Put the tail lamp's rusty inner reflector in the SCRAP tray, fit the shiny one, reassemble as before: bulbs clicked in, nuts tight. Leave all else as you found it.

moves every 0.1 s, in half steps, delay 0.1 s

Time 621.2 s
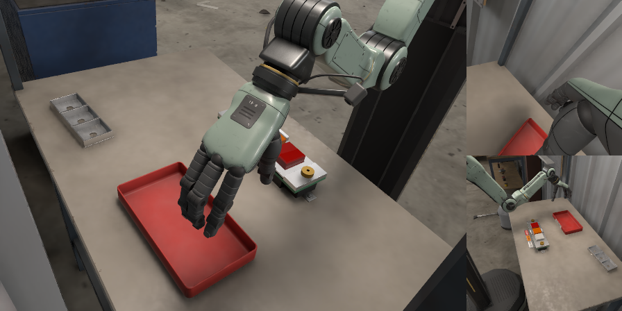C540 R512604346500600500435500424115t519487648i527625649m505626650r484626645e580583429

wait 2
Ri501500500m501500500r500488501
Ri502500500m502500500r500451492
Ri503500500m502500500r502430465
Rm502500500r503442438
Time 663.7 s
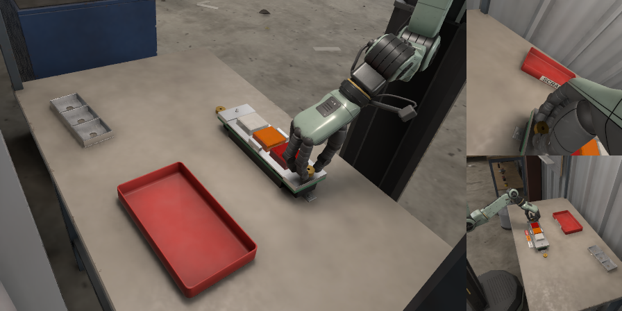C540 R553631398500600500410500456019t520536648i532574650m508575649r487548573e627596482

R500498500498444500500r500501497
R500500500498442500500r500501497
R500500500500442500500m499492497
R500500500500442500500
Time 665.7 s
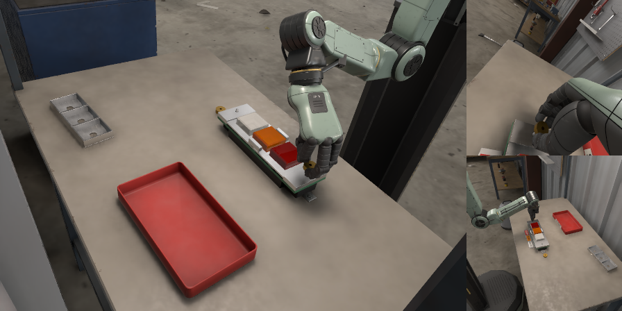C540 R553626397500600500525500403019t520536649i531574650m508575650r487552568e611596467

R514496481500534500500t502508498i499494498m500497499
R514502481500534500500t501507498i499495498m500498499
R512502481498534500500
R512504481498536500500t501506499i499495499r500499501
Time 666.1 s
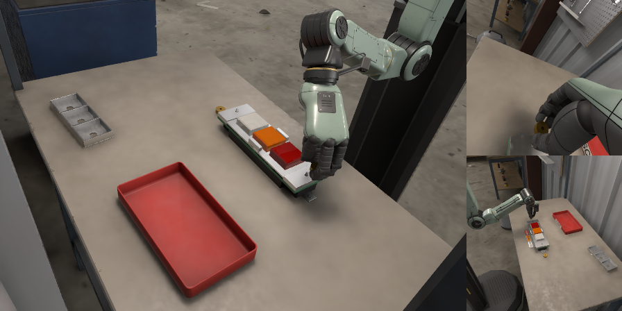C540 R555626393500600500503500400020t520536649i531574650m508575650r487552568e616597470

R512504481500536500500m500499499
R514504483500534500500r500499501
R514502481498536502500i500496499m500499500r500500501
R514504481500536502500r500500501
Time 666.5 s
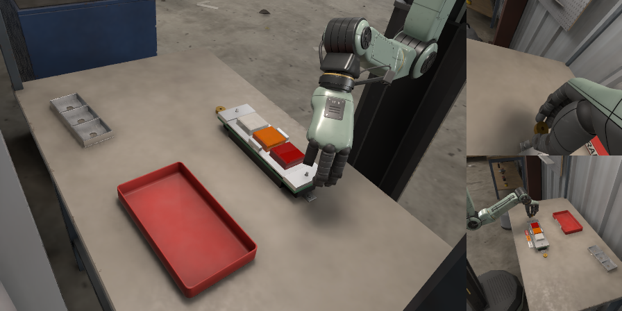C540 R558626389501600500477500403020t520535649i531574650m508575649r487551569e621597474

R514506483500534500500r500500501
R512514483498534500500
R510524483498532500500r500499501
R509538489500522500500
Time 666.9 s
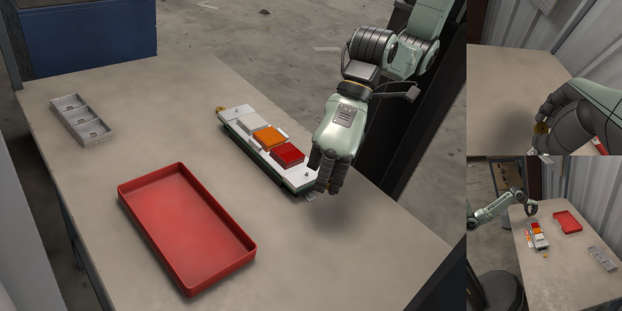C540 R561629385500600500449500414020t520535649i531574650m508575650r487551570e624597478

R505550494500510500500
R502552498
R500550500
R500538500
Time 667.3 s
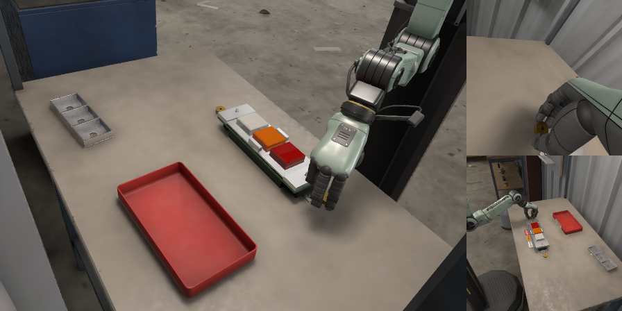C540 R562640384500600500442500418020t520535649i531574650m508575650r487550570e625596480

R500522500
R500510500
hold
hold
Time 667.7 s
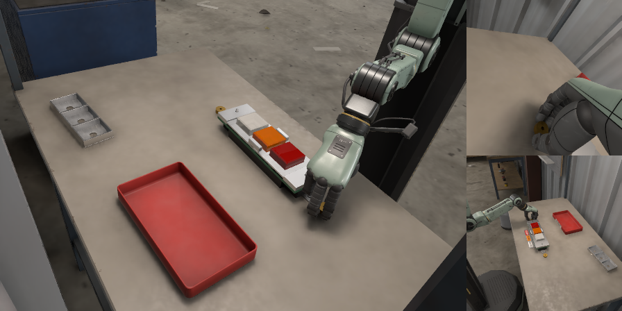C540 R562644383500600500442500418020t520535649i531574650m508575650r487550570e625596480

Rt500503499i499498499
Rt500499500i500499500m500499500
Ri500501500m500501500
Rt500499500
